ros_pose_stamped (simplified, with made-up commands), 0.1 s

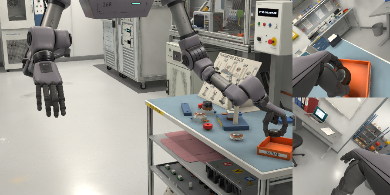R 502 -367 313, 0 0 -100, 100 0 0, 96, tips 15 -12 123, 26 105 124, 5 106 125, -16 106 122, -40 102 103. L 435 508 82, 0 -1 -100, -16 -99 1, 47, tips 15 -15 124, 23 -76 126, 5 -77 125, -12 -43 56, -28 -40 51. Base. Camera 1742 -577 657, -90 36 -25, 38 93 -1
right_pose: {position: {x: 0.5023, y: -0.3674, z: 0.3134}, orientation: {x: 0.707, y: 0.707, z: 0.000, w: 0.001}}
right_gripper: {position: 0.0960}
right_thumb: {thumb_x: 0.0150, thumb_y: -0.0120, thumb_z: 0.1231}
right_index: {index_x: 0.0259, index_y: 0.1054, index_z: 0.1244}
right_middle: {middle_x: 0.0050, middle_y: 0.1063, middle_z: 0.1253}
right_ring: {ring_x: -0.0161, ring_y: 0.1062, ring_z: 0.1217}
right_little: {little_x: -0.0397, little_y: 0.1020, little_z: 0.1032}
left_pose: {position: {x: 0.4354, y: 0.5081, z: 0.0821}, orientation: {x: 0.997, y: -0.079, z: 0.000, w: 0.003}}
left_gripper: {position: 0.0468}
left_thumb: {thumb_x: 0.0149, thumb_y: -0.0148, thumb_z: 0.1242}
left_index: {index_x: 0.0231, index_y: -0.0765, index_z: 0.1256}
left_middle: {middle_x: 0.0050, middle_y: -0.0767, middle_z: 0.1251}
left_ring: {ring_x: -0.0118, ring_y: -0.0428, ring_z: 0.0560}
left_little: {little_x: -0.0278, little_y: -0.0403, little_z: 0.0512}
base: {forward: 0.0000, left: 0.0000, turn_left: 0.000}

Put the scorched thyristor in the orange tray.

right_pose: {position: {x: 0.5024, y: -0.3674, z: 0.3134}, orientation: {x: 0.707, y: 0.707, z: 0.000, w: 0.000}}
left_pose: {position: {x: 0.4403, y: 0.5286, z: 0.0811}, orientation: {x: 0.999, y: -0.040, z: -0.001, w: -0.003}}
left_gripper: {position: 0.0318}
left_thumb: {thumb_x: 0.0164, thumb_y: -0.0358, thumb_z: 0.1202}
left_index: {index_x: 0.0222, index_y: -0.0658, index_z: 0.1232}
left_middle: {middle_x: 0.0050, middle_y: -0.0659, middle_z: 0.1222}
left_ring: {ring_x: -0.0116, ring_y: -0.0424, ring_z: 0.0560}
left_little: {little_x: -0.0276, little_y: -0.0404, little_z: 0.0512}
base: {forward: -0.0002, left: 0.0000, turn_left: 0.000}
